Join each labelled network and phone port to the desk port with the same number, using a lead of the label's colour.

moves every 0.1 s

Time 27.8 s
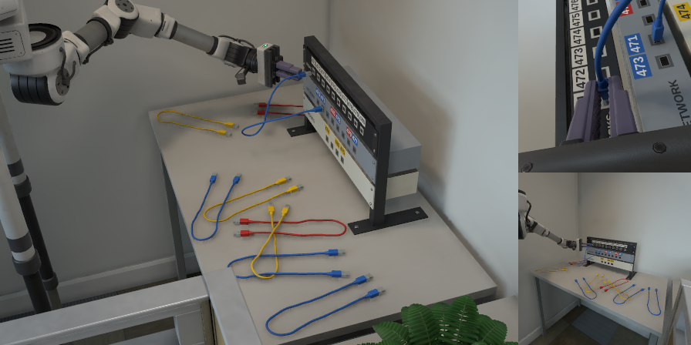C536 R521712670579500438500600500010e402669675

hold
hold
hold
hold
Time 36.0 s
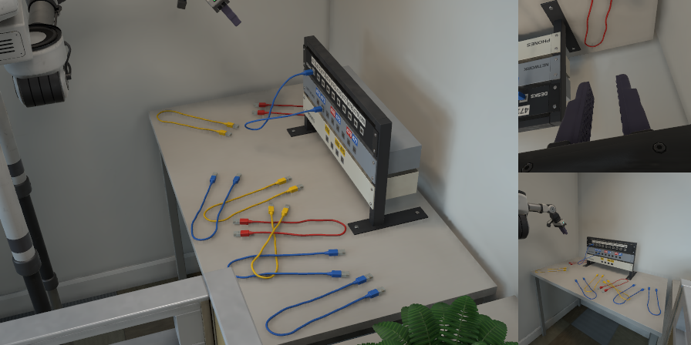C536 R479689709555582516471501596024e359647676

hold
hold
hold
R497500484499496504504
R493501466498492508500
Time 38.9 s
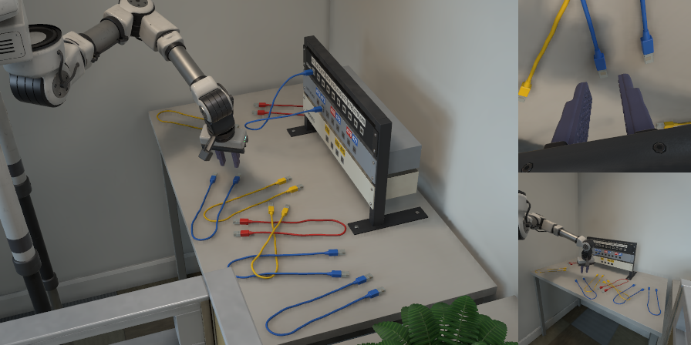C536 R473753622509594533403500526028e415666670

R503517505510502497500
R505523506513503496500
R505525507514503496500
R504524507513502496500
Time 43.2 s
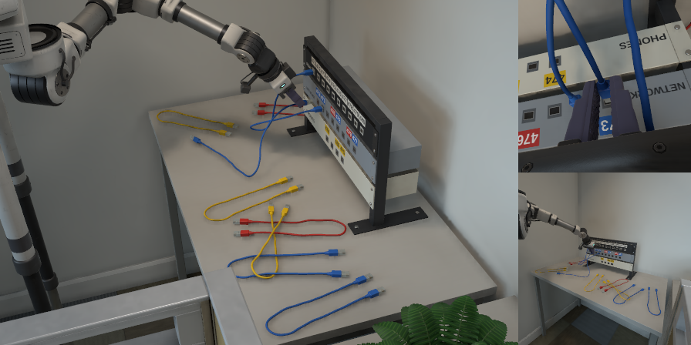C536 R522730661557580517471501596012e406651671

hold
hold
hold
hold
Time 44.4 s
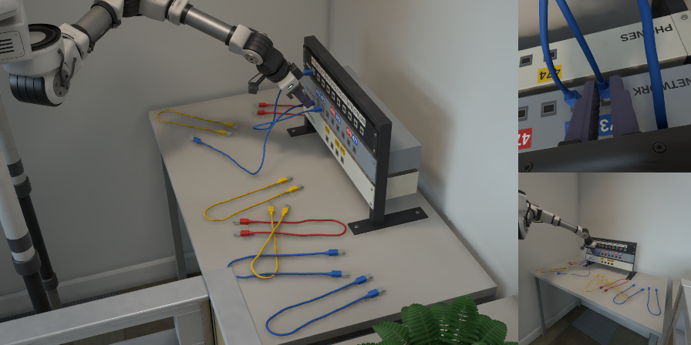C536 R527731662557580516471501596012e411653670

hold
hold
R505500501501500499500
R509500502501500498500
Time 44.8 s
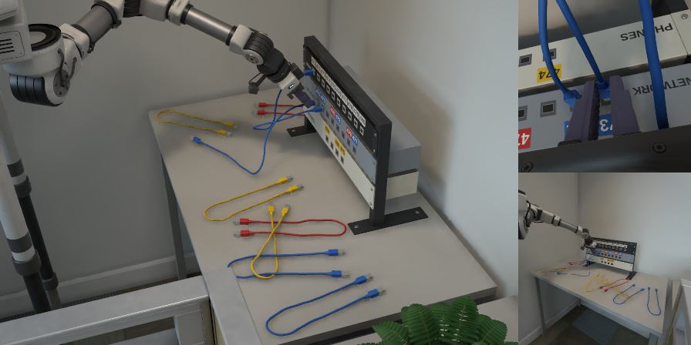C536 R527731662557580517471501596012e411653670

R511500503
R512500504
R512500504
R509499503
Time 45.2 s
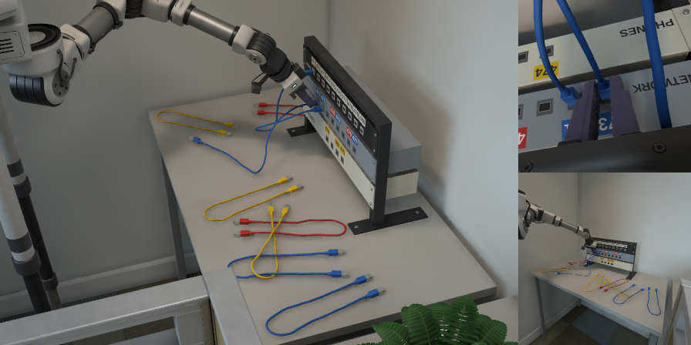C536 R529731662557580517471501596012e412654669

hold
hold
R509499502501500497500
hold
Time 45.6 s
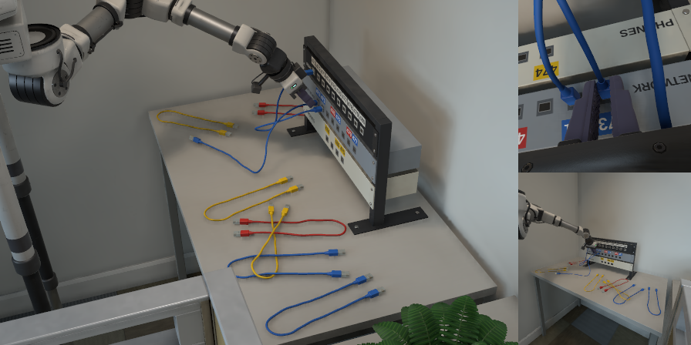C536 R529731662557580517471500596012e412654669

hold
hold
R505499501500500499500
R501499500500500500500
hold
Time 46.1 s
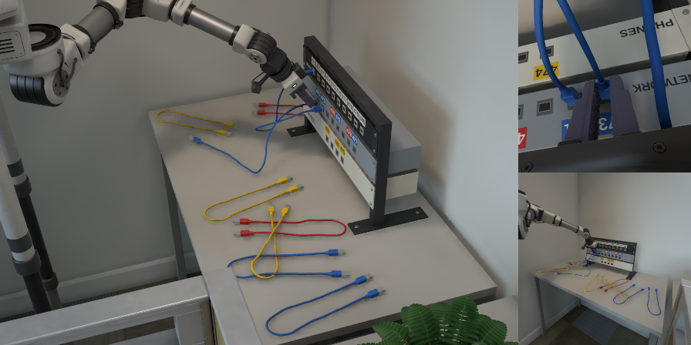C536 R529731662557581517471500596012e412653669

hold
R501500500500500499510
R501500500500500499506
hold
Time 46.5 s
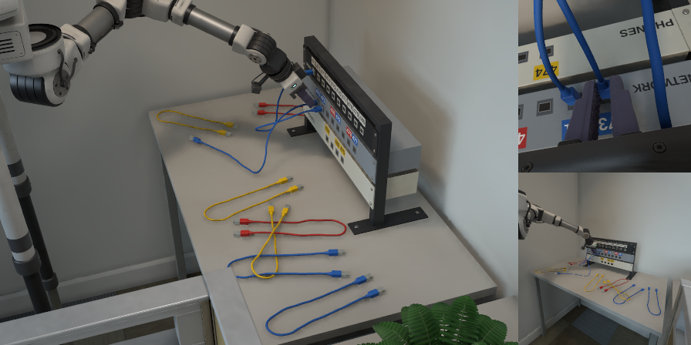C536 R529731662557580517471501596012e412653669

hold
R499498499
R492488497
R484477496
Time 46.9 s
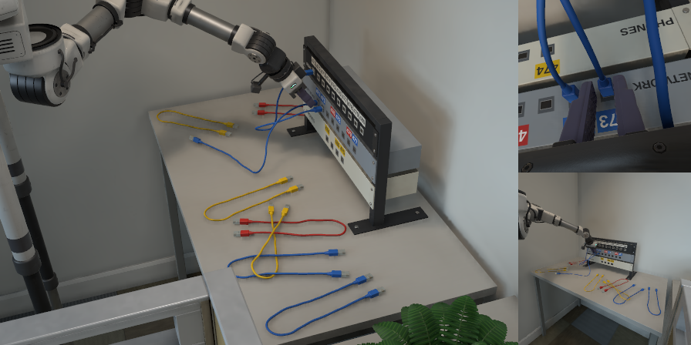C536 R528729661558580517471501596018e411652670

R480469495
R480465494
R478458493e474482504
R473452493500499501510e468486506
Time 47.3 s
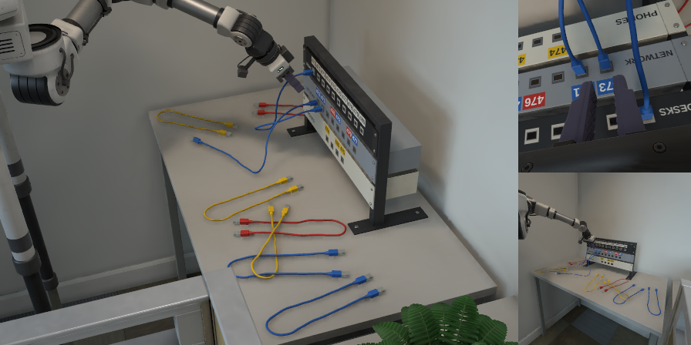C536 R519714659558580517471500596018e401642671

R463457495499492503500e468494507
R455469497498485505500e469501508
R449488500497478506500e474500505
R447502502497473507500e481502504
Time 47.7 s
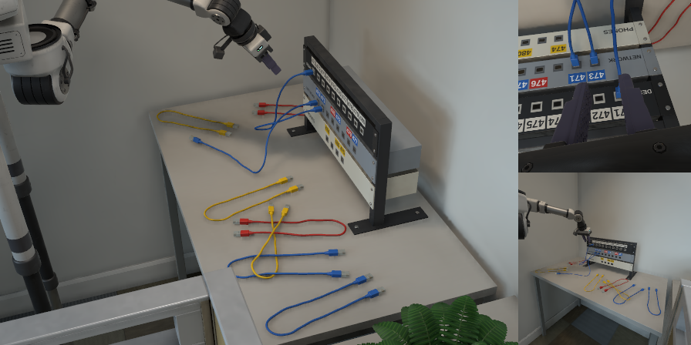C536 R502702658549583525454501589028e388641674

R447509503496471507500e483507505
R447510503494470507500e485504503
R447512503493470506500
R448513503494470506500
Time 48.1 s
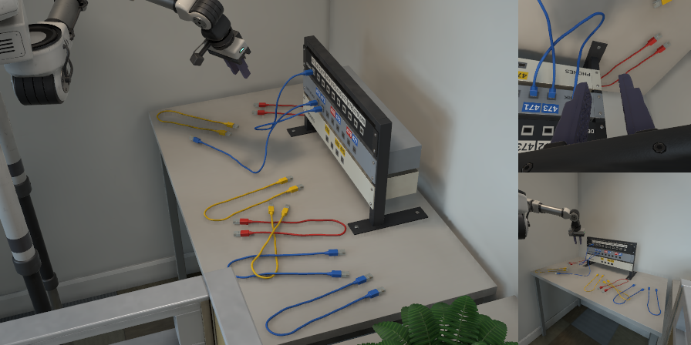C536 R480705659529589535422501562028e381641675

R451516504494470505500
R455520505494470504500
R460525507495470502500
R464529509496470501500
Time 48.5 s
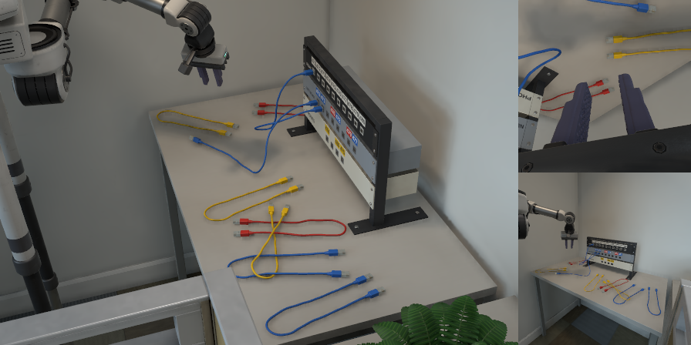C536 R461713661509593535403501524028e374642675

R469534511497470501500
R473538513497470501500
R478542515498470500500
R481544515500470500500
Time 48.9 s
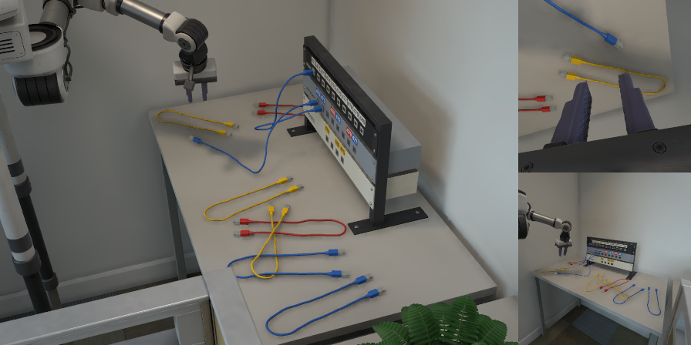C536 R449729666494595532402500481028e371649677

R483544515500470500500e503530505
R486542514500471500500e501532505
R494536513500474500500e508527503
R504527511500479500500e513521502
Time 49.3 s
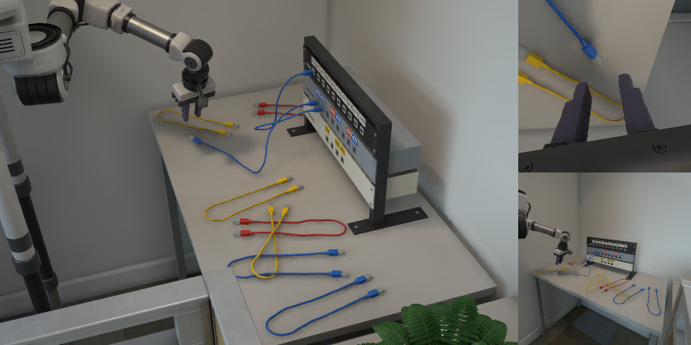C536 R444746673482595527418500443028e372661679

R512519508500483500500
R514513506501486500500
R510507503501491500500
R504502501500497500500
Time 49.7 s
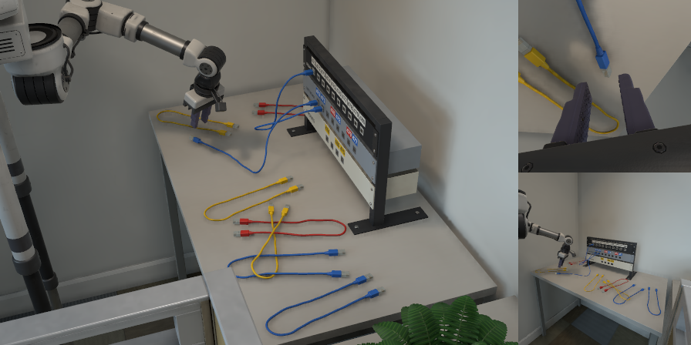C536 R449752675477595523431501427028e379667679

hold
hold
R498508502504499504500
R497517504508498508500
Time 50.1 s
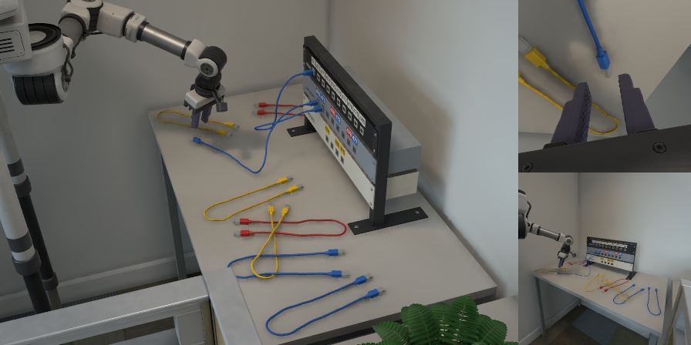C536 R448753676475594524432500427028e380667679

R496524504510497511500
R496525505510497512500
R496524504509498510500
R496521503506499507500
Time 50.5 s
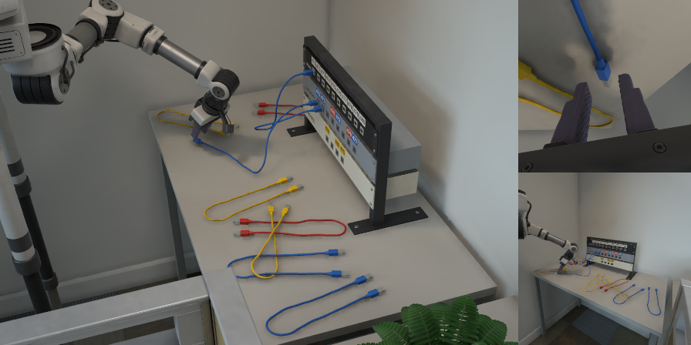C536 R447763678460585535435500424028e393672677

R497519502504499504500
R498517502
R500510500
R500503500
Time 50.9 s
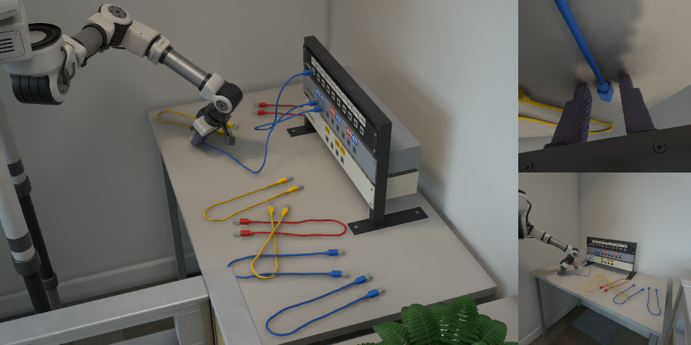C536 R446769678456582538436501424028e397676676

hold
hold
R500501500
R500500500499500500472
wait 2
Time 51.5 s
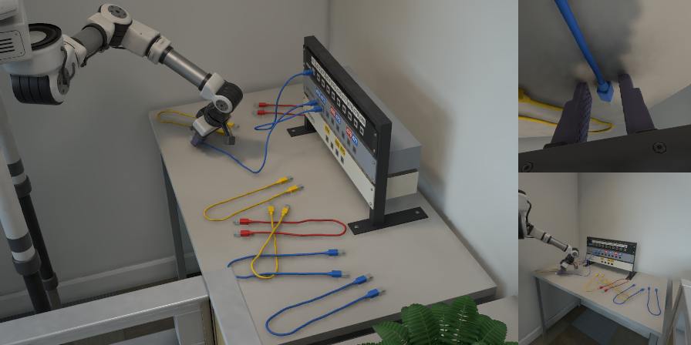C536 R446769678456582537436500424028e397675676

hold
hold
hold
hold
hold
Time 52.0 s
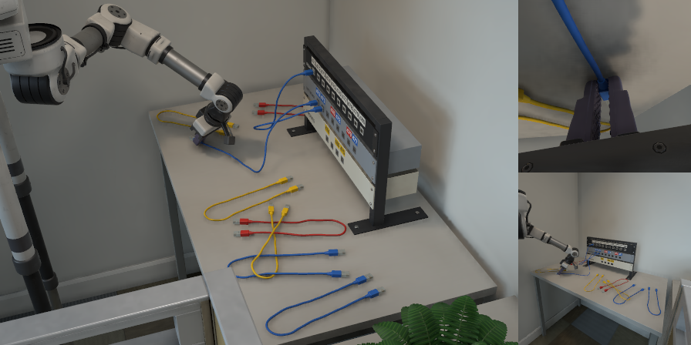C536 R446769678456582537436500424010e397675676

R498484499
R496467499e488481504
R496456499
R495454499
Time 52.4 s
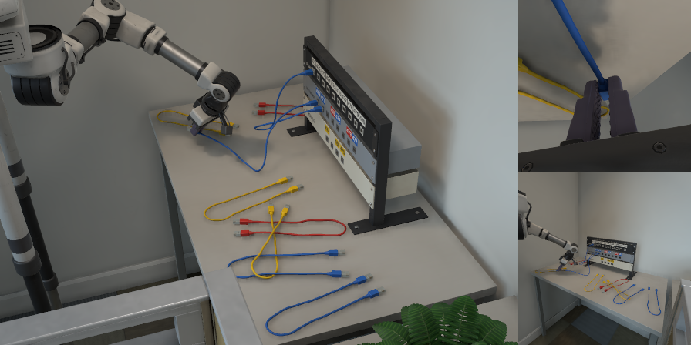C536 R445758678457582537435500424010e393669677

R496453499
R495454500e490465499
R495454500e493459496
R495454499500501501500e493458494
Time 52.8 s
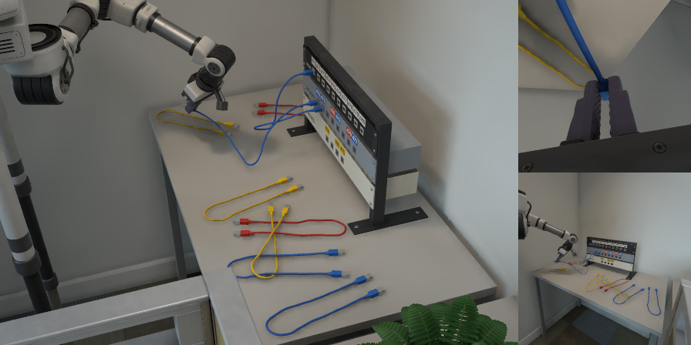C536 R443739677457582537435500424010e389654677

R494455498500505501500e487465494
R494457499500509500500
R494465498499517500500e478478496
R497475497499524502500e479486498
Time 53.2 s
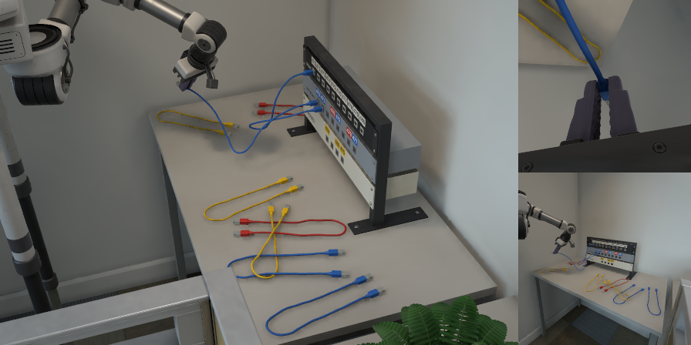C536 R440722676462582543425500433010e382641675

R504486493497527505500
R511494489496527508500
R517500486495527510500
R520504484496526512500
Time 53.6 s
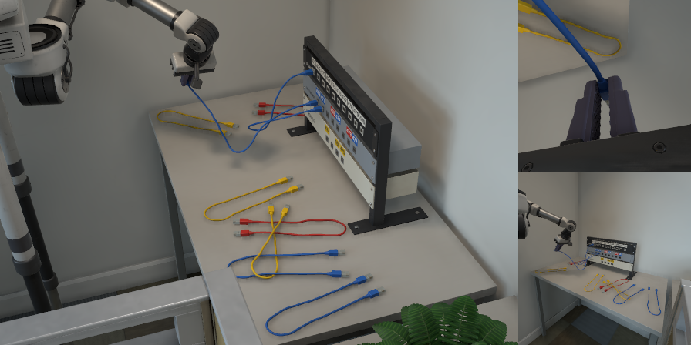C536 R444718672472581551406489467010e382638674

R522505483497526514500
R523504483498526514500
R524503484499525515500
R526501484500524515500
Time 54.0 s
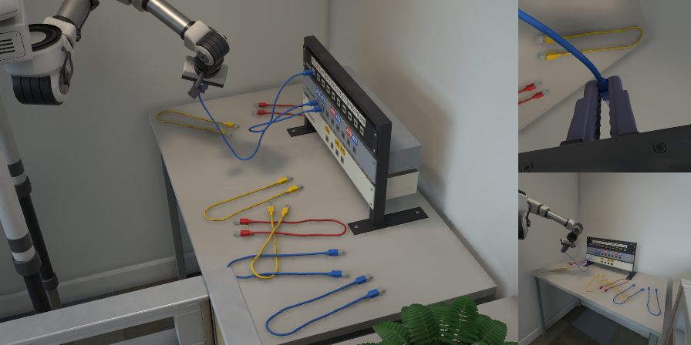C536 R453720665476577559405468503010e395638671

R528499485502524516500
R531497486504524517500
R533495487506523518500
R536493488507522517500e542502479
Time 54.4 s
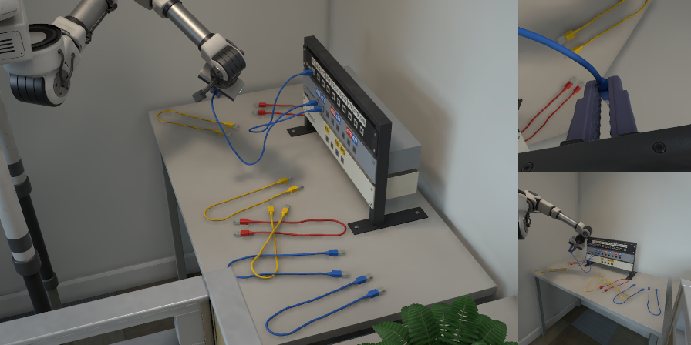C536 R466719659480569570422446531010e412638665

R538491489509521517500
R540490490511520517500
R542488490513520517500
R544487491514520517500
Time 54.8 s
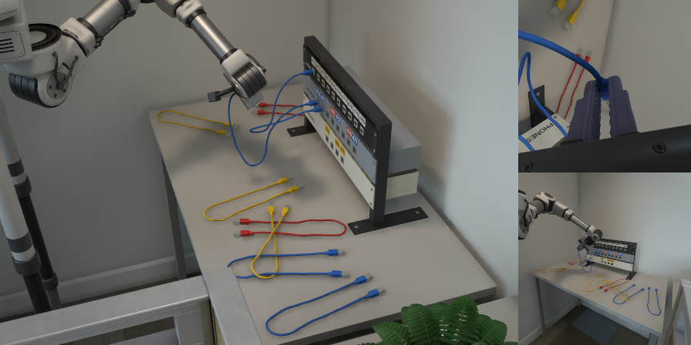C536 R483714655487553584449424540010e429638653

R544486491515520516500
R544486491516520515500
R544487491517520513500
R544488491517519512500
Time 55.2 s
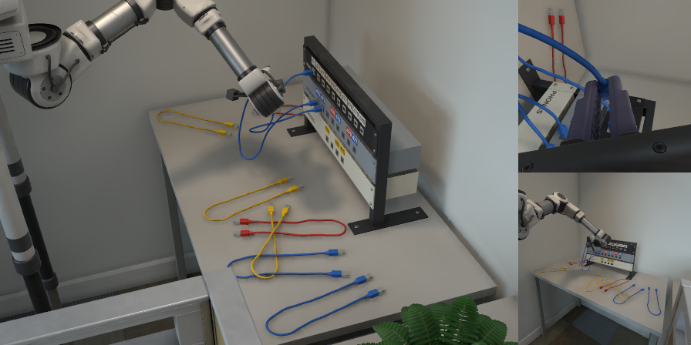C536 R501709651503531595478407530010e442638640

R541493494516518510500e519508477
R537498497515516508500
R533504501513514506500
R530508503512512504500e511517492
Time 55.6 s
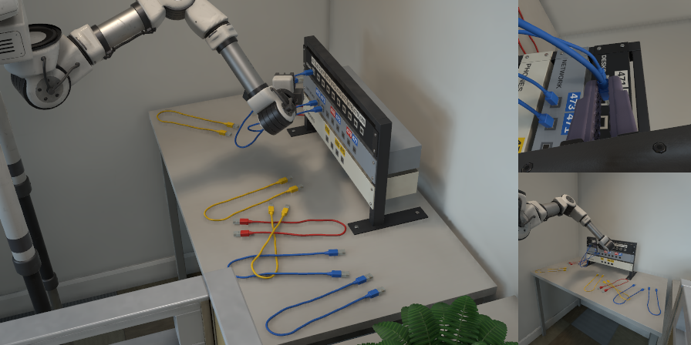C536 R517707649523511597495401512010e449641631

R527511506510510503500e509520496
R524513507508509503500
R515509504505506502500
hold
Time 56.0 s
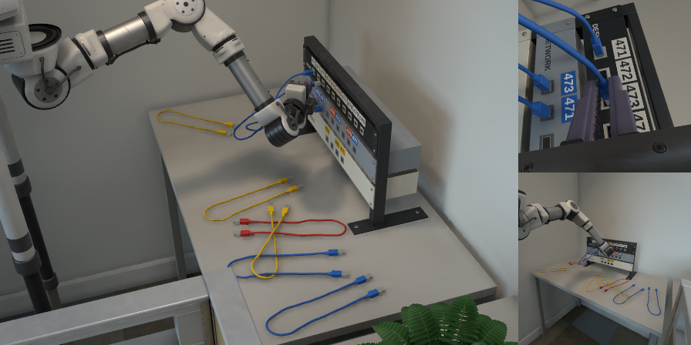C536 R527711651534500594500400500010e452648629

R499501500500500500500
R499500501
hold
hold
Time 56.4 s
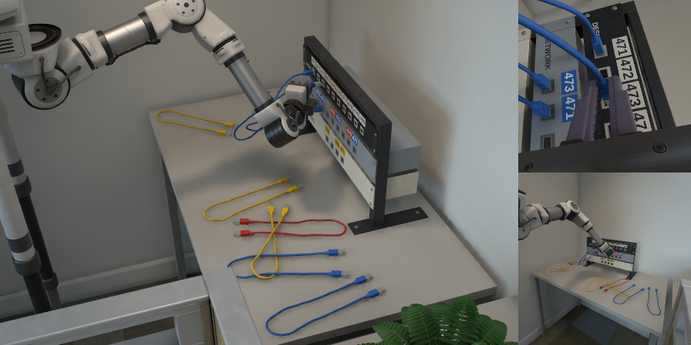C536 R527711651534500594500400500010e452648629

hold
hold
R503501502500502500500
R505503504500504500500
R506502505
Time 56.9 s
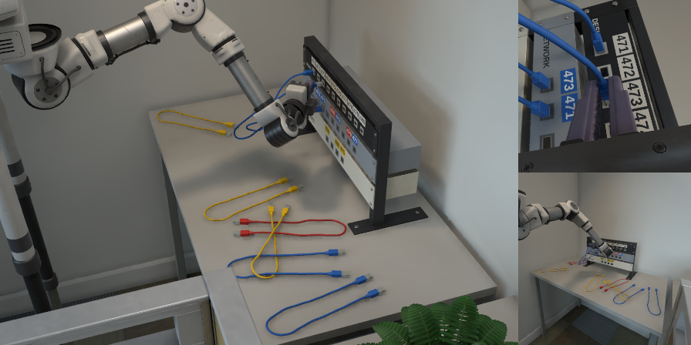C536 R528712652537500593500400500010e452648629

R506502505
R507501503e500505502
R507500502500501500500e500507504
R506500502e499504504
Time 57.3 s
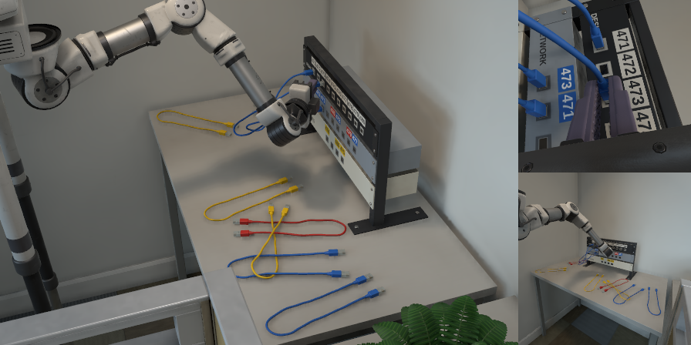C536 R530712653537499593500400499010e452650630

hold
hold
R506500502
R509500503
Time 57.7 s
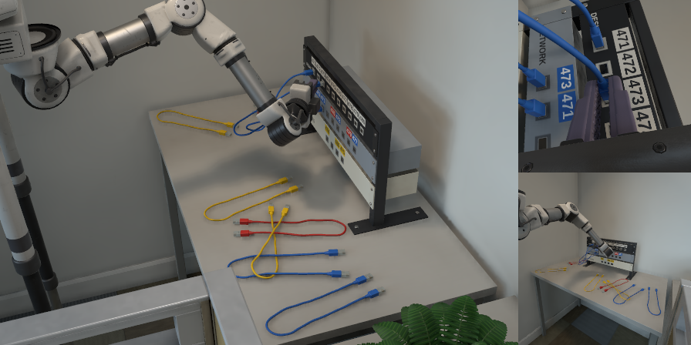C536 R530712654537499593500400499010e452650630

hold
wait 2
R507500502
R508500503500503500500
R510500503
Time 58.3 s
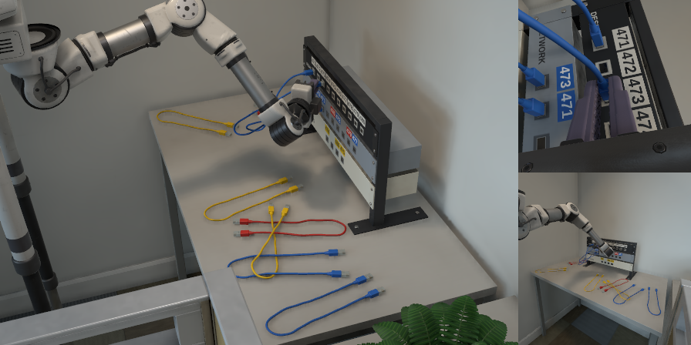C536 R531712654536500593500400500010e452651630

R512500504
R513500504
R511500504500504500500
R511500504
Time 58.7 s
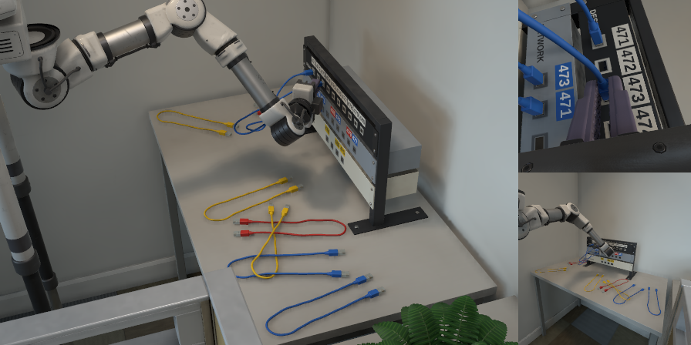C536 R532712654536500593500400500010e452651630

hold
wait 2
R505500502500502500500
R500500501500501500500
R499500501
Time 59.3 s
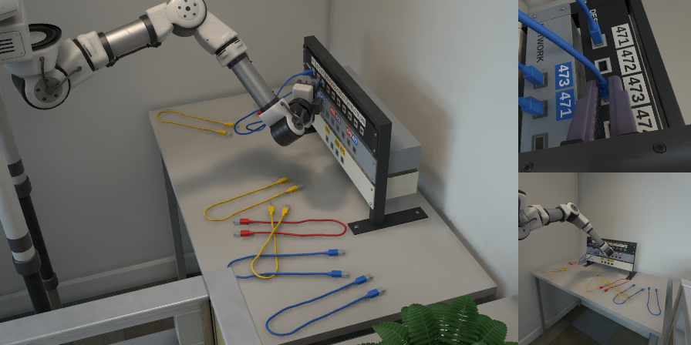C536 R532712654537499593500400499010e452651630

hold
hold
R500500500500500500510
R500500500500500500507
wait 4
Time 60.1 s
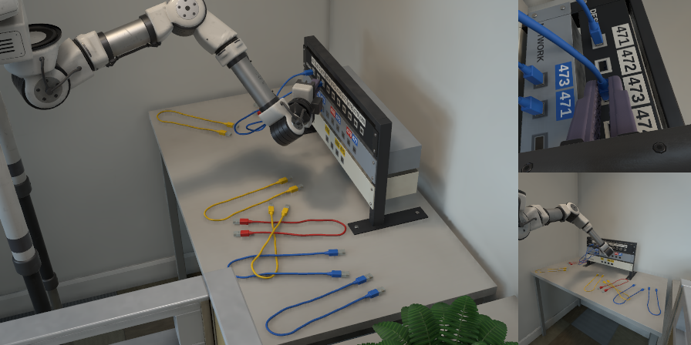C536 R532712654537500593500400500010e452650630

hold
hold
R500500500
R501500501
R502499502500500500483
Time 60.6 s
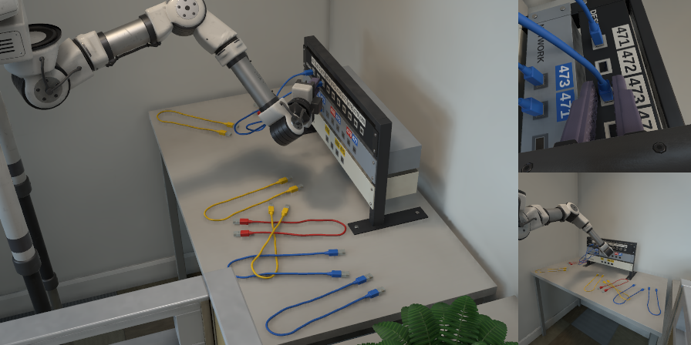C536 R532712654537500593500400500017e452650630

R501499502
hold
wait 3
R503499502500501500500
R505499503
